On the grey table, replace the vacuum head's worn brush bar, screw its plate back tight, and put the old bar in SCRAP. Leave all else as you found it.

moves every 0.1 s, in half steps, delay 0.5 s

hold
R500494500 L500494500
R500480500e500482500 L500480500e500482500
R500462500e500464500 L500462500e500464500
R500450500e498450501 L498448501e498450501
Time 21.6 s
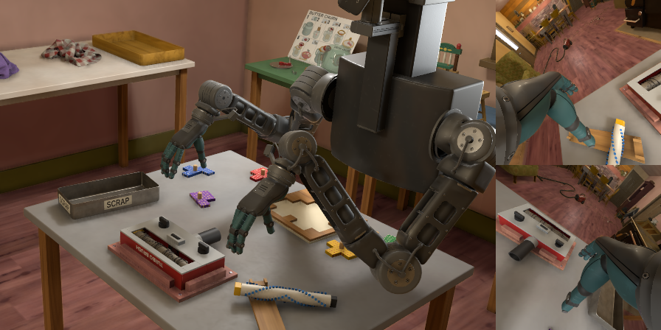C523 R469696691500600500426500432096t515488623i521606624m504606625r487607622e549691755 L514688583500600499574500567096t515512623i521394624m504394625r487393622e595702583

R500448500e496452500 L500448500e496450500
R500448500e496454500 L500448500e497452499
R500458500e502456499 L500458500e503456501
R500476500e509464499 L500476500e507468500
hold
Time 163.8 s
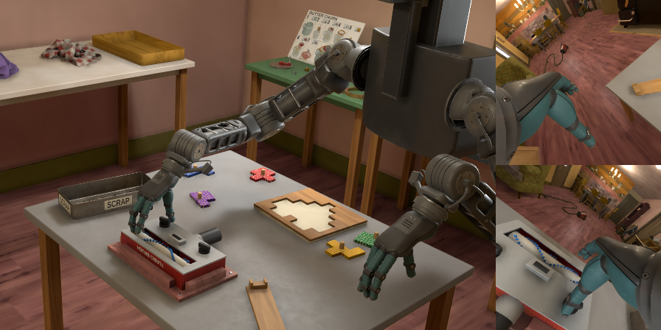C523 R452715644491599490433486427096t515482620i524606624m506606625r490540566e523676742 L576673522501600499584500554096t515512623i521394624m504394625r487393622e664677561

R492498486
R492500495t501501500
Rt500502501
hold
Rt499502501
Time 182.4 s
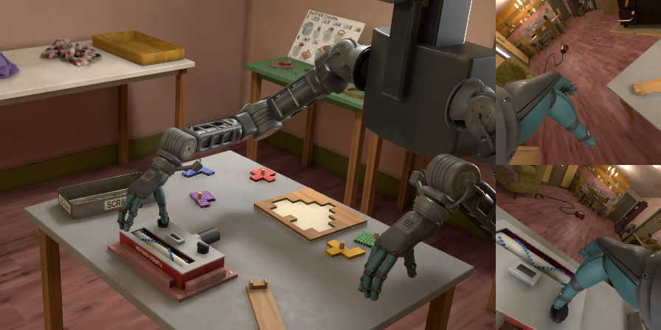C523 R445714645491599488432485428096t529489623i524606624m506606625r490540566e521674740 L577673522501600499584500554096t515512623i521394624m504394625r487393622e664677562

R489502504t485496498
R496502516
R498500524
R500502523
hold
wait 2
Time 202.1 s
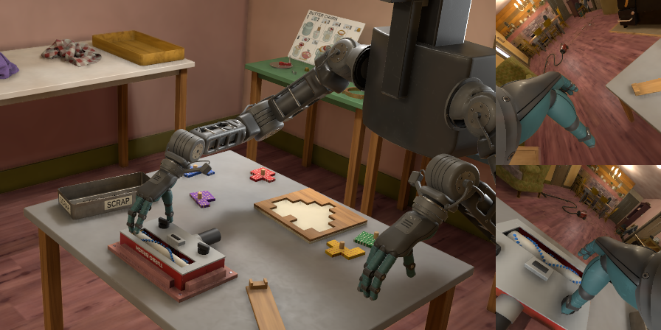C523 R451715644491599491433487427096t515483621i524606624m506606625r490540566e522675741 L576673522501600499584500554096t515512623i521394624m504394625r487393622e665676562

Rt504506501
Rt501506501
Rt504506501
Rt500507501
Rt505507502
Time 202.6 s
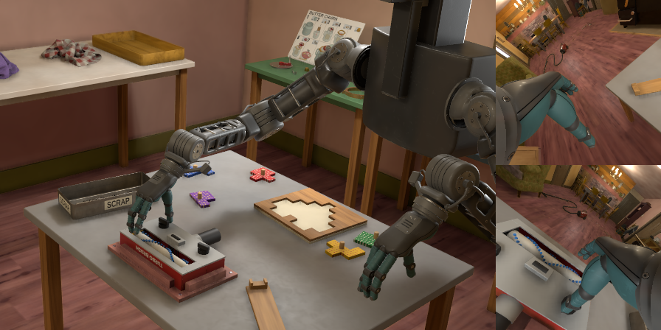C523 R451715644491599491433487426096t515486622i524606624m506606625r490540566e522675741 L577673523501600499584500554096t515512623i521394624m504394625r487393622e665676562

Rt500507501
Rt501507502
Rt504507502
R497494490t506506502
Rt507507502
hold
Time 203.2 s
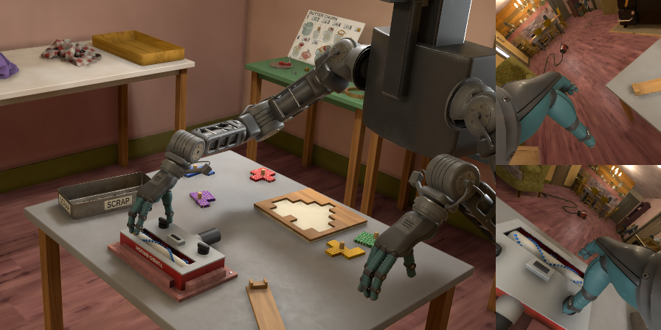C523 R451715644491599491433487427096t513486621i524606624m506606625r490540566e522675741 L577673522501600499584500554096t515512623i521394624m504394625r487393622e665676562

hold
hold
hold
hold
hold
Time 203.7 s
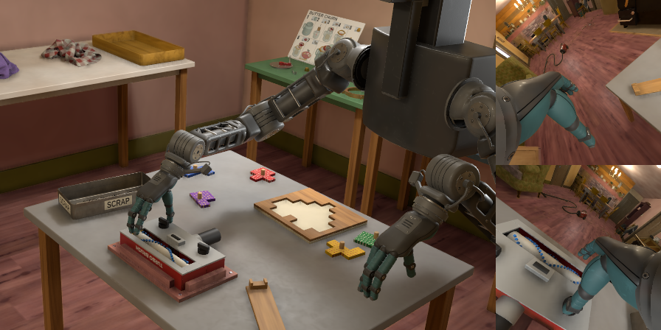C523 R451715644491599491433487427096t513486621i524606624m506606625r490540566e522675741 L577673522501600499584500554096t515512623i521394624m504394625r487393622e665676562

R498496504
R499494514
R500476519
R504454519
R515440529502502496500
R530438543506504494500t498498501
R542434554508506493500t497497500
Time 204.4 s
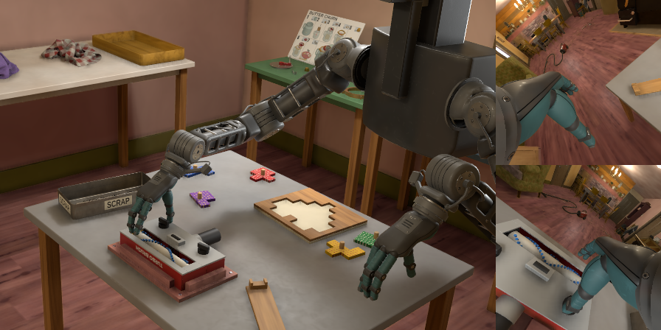C523 R451715645491599490433487427096t515488622i524606624m506606625r490540566e523675742 L577673522501600499584500554096t515512623i521394624m504394625r487393622e665676562

R547430560508506493500t497497500
R548430562507506491500
R547432560507506491500
R545436557507506491500
R540440551508506493500
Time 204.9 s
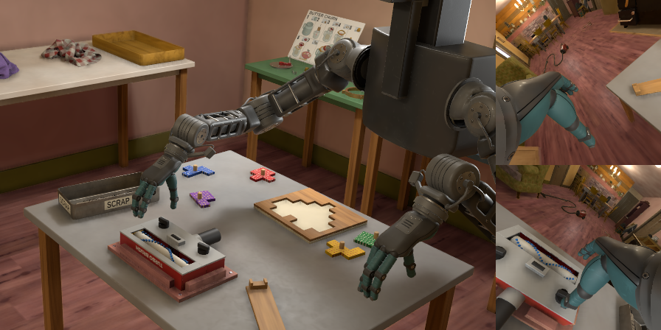C523 R455703652492599492432489428096t517490623i524606624m506606625r490540566e522670752 L576673522501600499584500554096t515512623i521394624m504394625r487393622e665676562

R531456540506504494500
R520470525
R510486513
hold
hold
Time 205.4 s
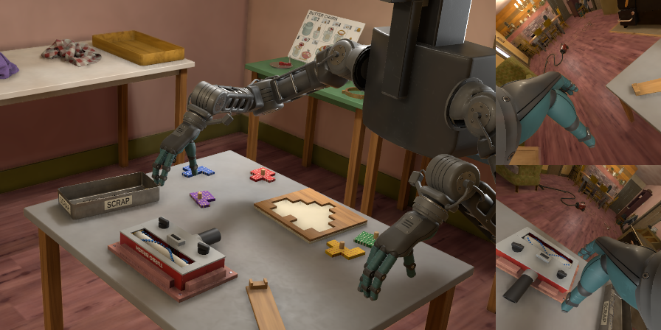C523 R467686667498600498427497431096t515488623i524606624m506606625r490540566e523660766 L576673522501600499584500554096t515512623i521394624m504394625r487393622e665676562

R500500500
hold
hold
hold
hold
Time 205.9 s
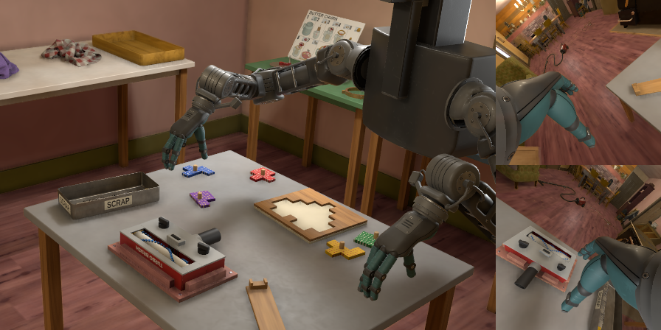C523 R471681672500600500426500432096t515488623i524606624m506606625r490540566e524657769 L576673522501600499584500554096t515512623i521394624m504394625r487393622e665676562

hold
hold
hold
hold
hold
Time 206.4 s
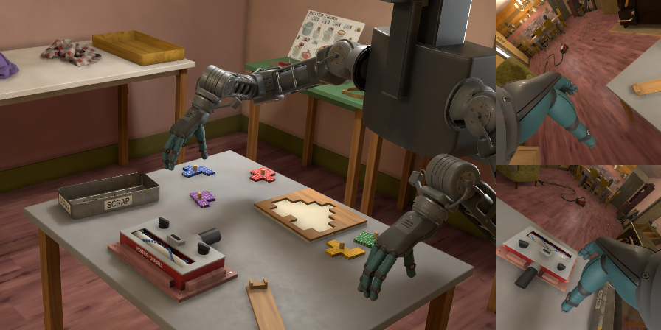C523 R471681672500600500426500432096t515488623i524606624m506606625r490540566e524657769 L576673522501600499584500554096t515512623i521394624m504394625r487393622e665676562

hold
hold
hold
hold
hold
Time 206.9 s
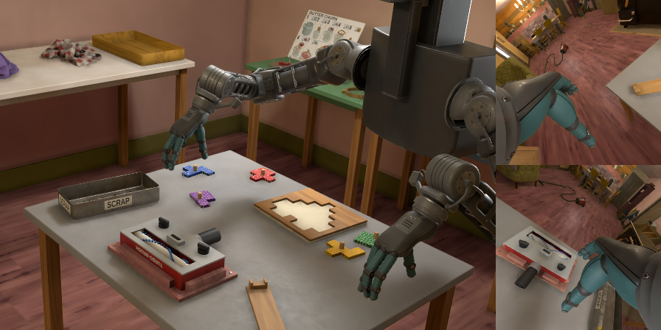C523 R471681672500600500426500432096t515488623i524606624m506606625r490540566e524657769 L576673522501600499584500554096t515512623i521394624m504394625r487393622e665676562

done
